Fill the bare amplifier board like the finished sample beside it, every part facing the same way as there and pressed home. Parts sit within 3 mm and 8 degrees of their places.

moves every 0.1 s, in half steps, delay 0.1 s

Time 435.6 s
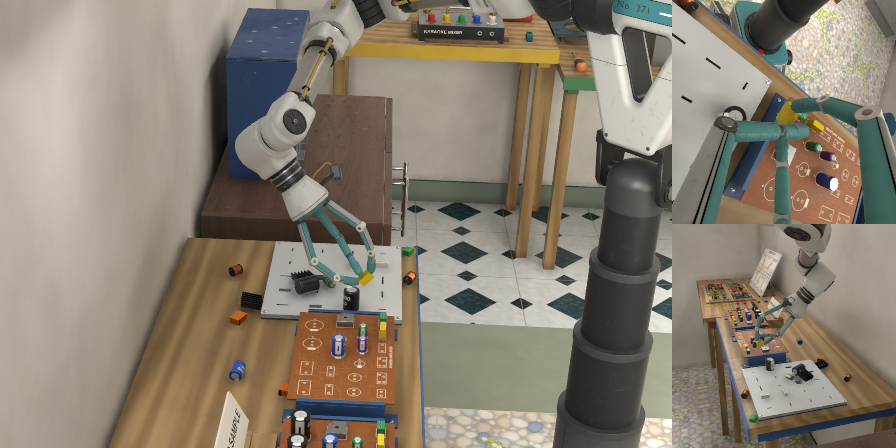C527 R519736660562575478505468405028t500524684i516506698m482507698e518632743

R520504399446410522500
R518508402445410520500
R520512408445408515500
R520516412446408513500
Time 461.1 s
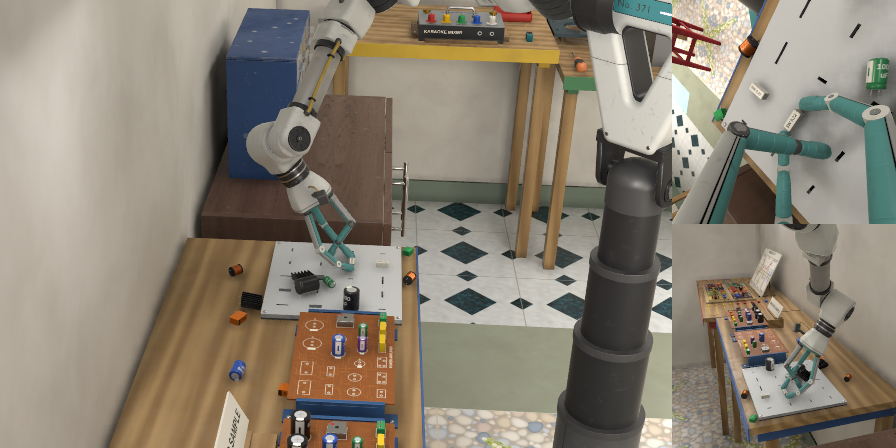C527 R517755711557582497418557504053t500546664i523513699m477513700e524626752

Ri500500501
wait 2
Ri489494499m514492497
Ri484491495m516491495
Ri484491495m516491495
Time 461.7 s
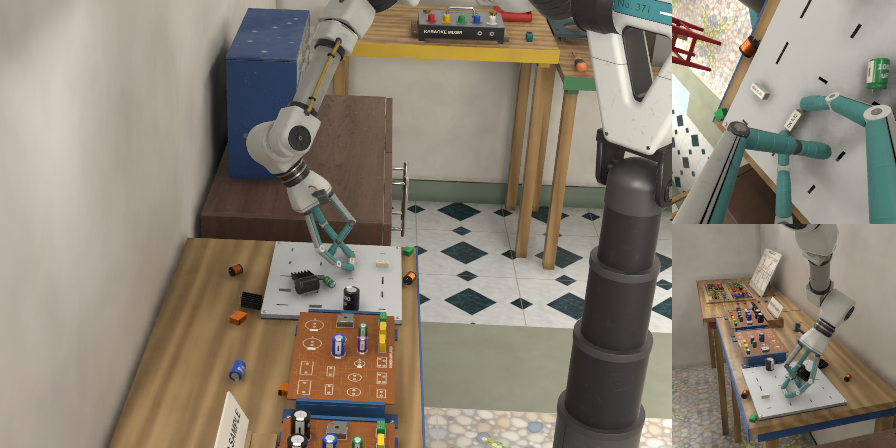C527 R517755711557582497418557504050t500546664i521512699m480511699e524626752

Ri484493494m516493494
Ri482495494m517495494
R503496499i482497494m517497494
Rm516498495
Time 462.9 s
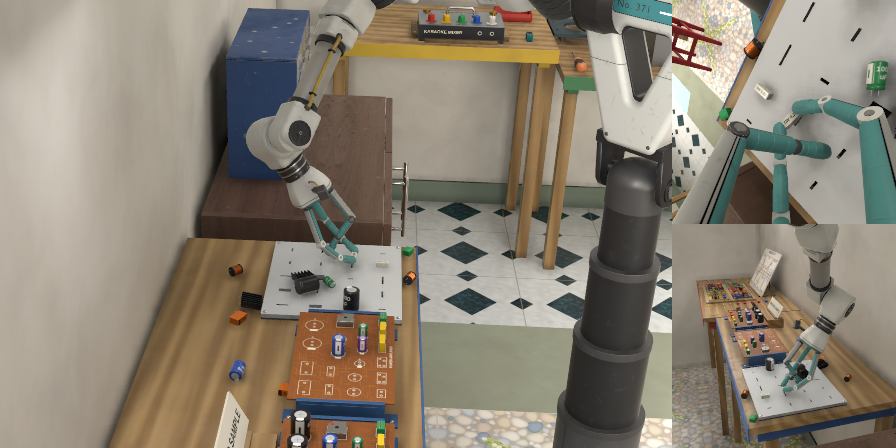C527 R517752711557582497418557504039t500546664i515508697m486503697e525624753

R503464502
R504476500
hold
hold
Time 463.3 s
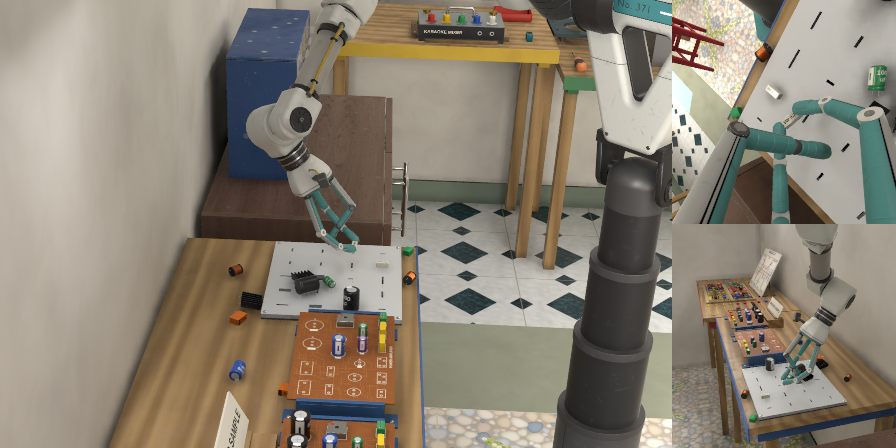C527 R517746711557582497418557504039t500546664i515508697m486502696e526620755

hold
R496488491503502506500
R490480481509502517500
R476476466516506528500
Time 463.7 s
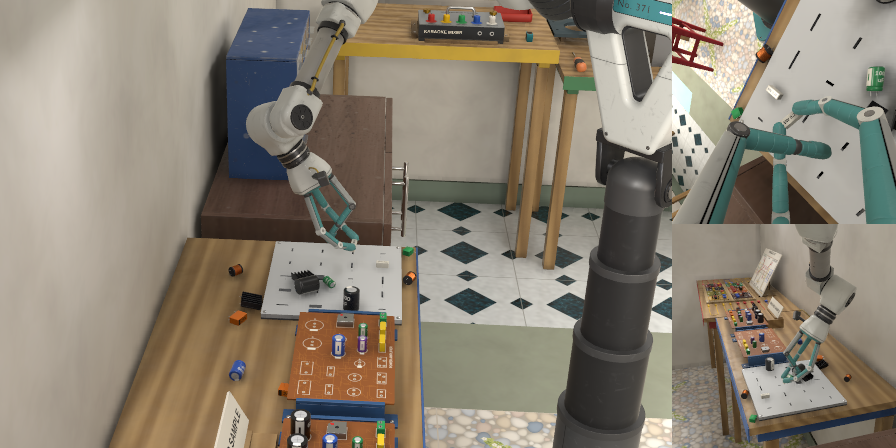C527 R516745711556583498417556505039t500546664i515508697m486502696e526620756

R464478450521508540500
R449482432524510548500
R439484417523512552500
R429490407522514554500
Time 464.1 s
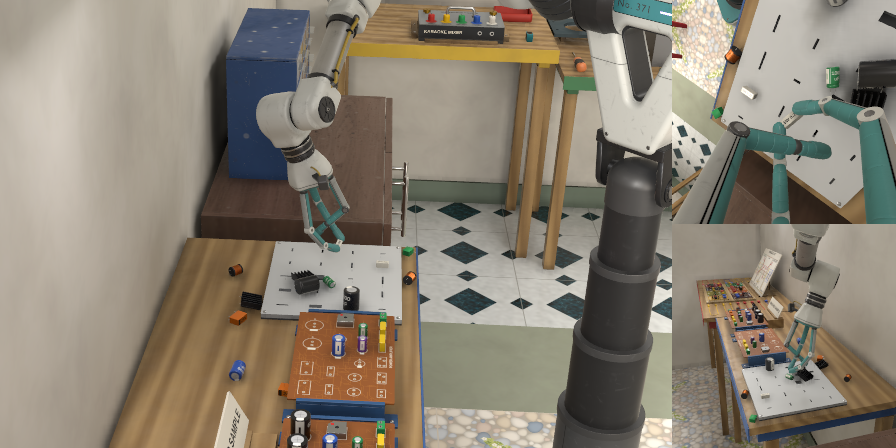C527 R508743703536593507407534515039t500546664i515509697m486502696e527618756

R424494402522514554500e468546452
R424500402521514553500e462556437
R423504401521512553500e461562427
R422510403518512554500e462570417
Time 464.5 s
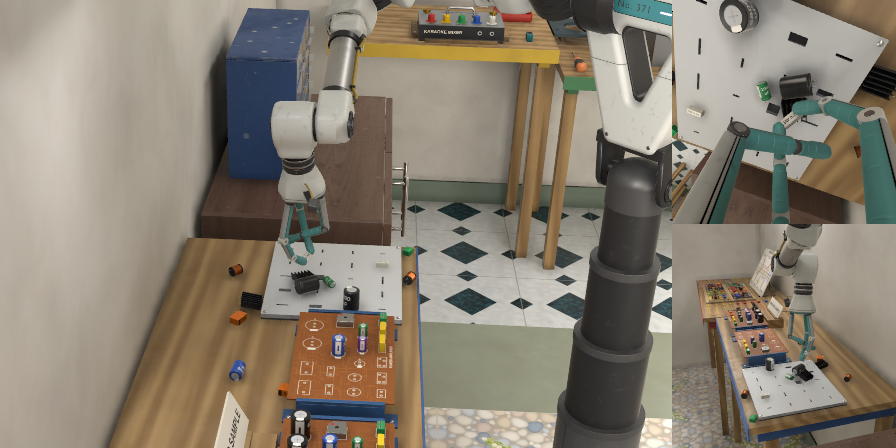C527 R492743687507598518403502525039t500546664i515509697m486502696e522625749

R422514403518512554500
R422518403515512555500
R422522403515512555500
R424526407512510555500
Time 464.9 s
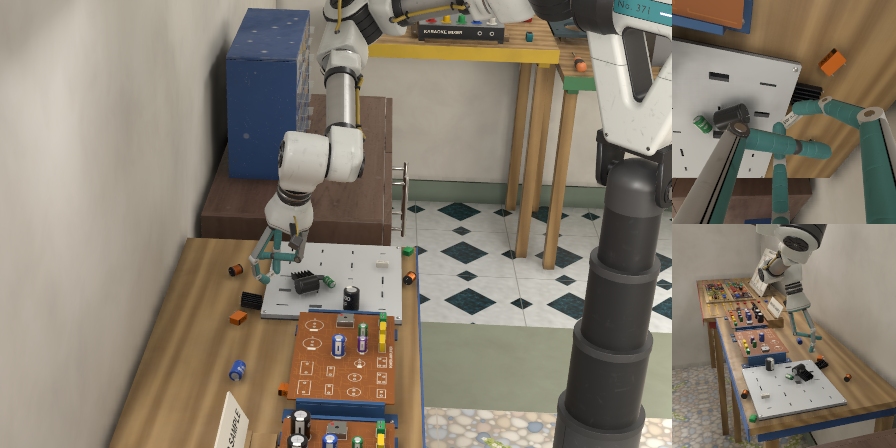C527 R476745671479593529410470531039t500546664i515509697m486502696e515638733

R426532408512510555500e493578379
R428540411513510558500e502578370
R431546415512508560500e512580365
R441548425511506557500
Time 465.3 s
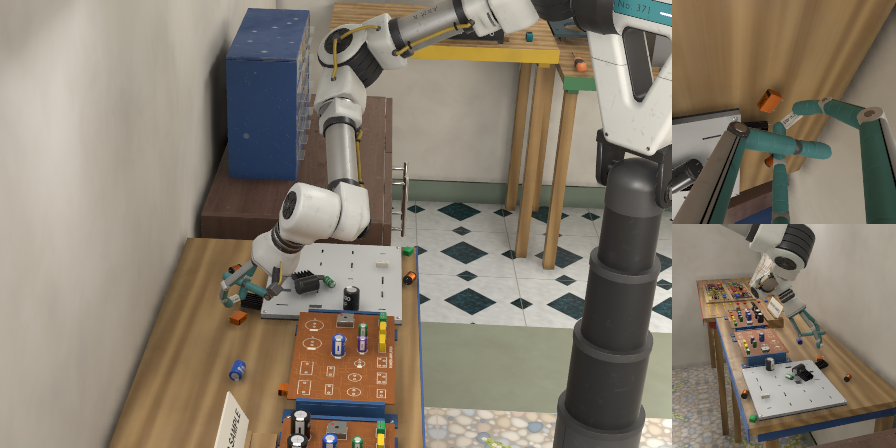C527 R461751656453580538426441533039t500546664i515509697m486502696e513652712

R454546439508504551500
R468540459506504542500
R478534474505502532500
R489520487503500520500
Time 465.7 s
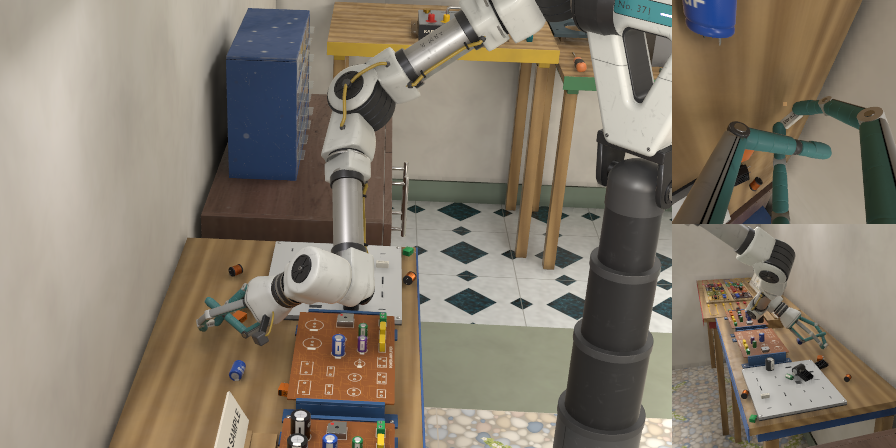C527 R452757646435561544447421531039t500546664i515509697m486502696e518664692

R497510494
hold
hold
hold
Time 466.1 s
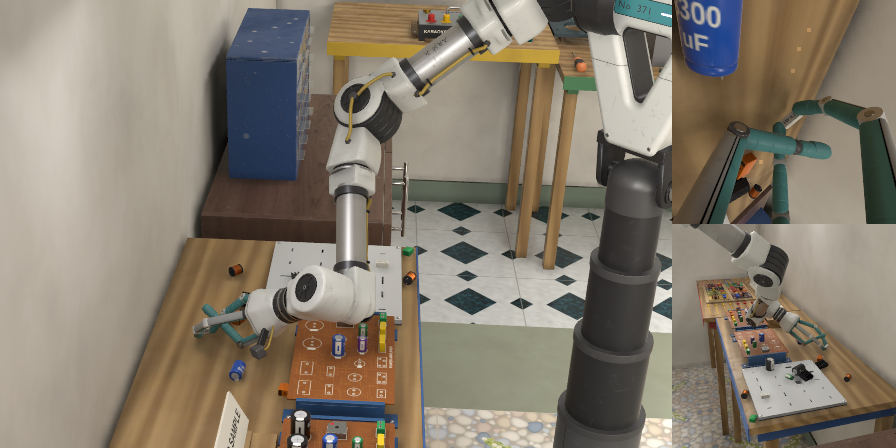C527 R450759645431557544452418531039t500546664i515509697m486502696e521668687

hold
R502502501514498499500
R502510501530494496500
R504514498541494493500
R502514497543494492500
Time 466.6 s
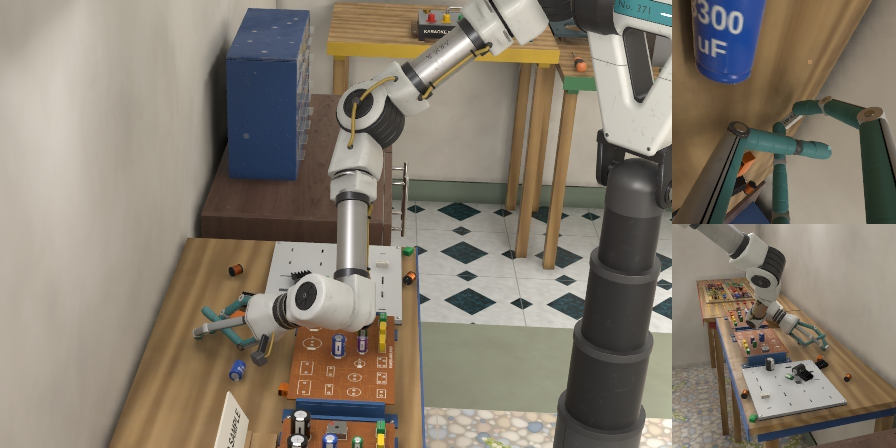C527 R450760646431553549450416521039t500546664i515509697m486502696e522669684

R504512498531496494500
R503510499
hold
Rt500498501
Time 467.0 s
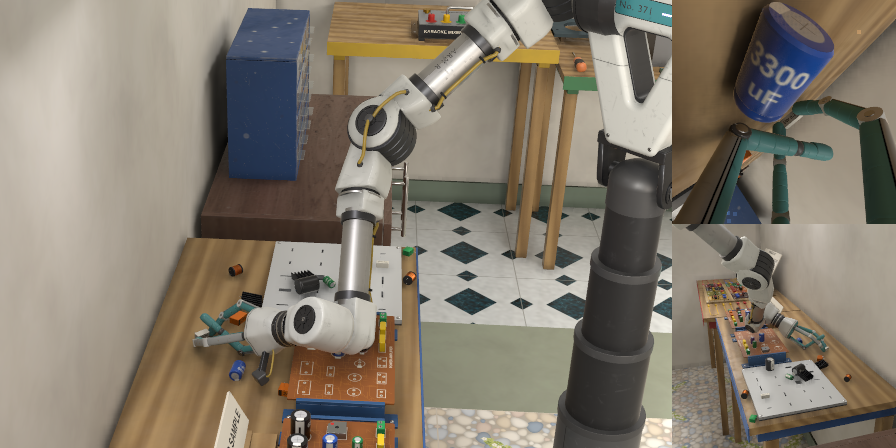C527 R450762645431547555447415506040t500548663i515509697m486502696e526672674

Rt500496503
Rt500494504i488495496
Rt500492505
Rt500491505
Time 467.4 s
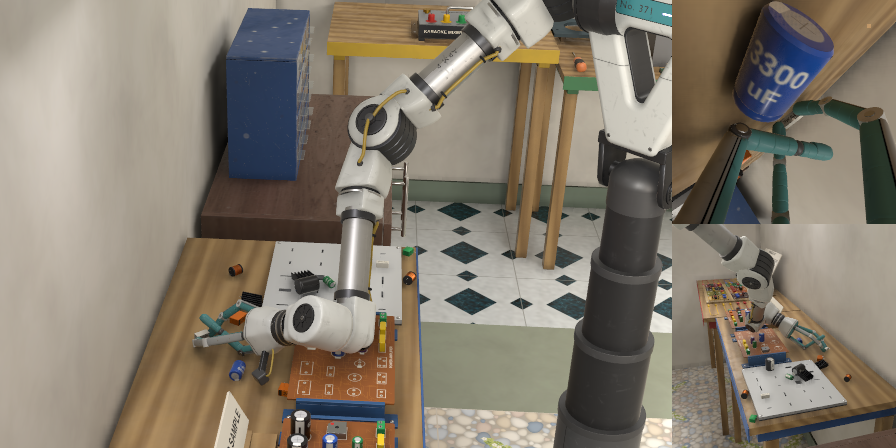C527 R450762645432548555446416506039t500546664i515510698m487501696e526672674

Ri509505499m491505500
Rt500494504i507504498m493504499
Rt500497503i507504498m492503498
Rt500499502i505503500m490505500
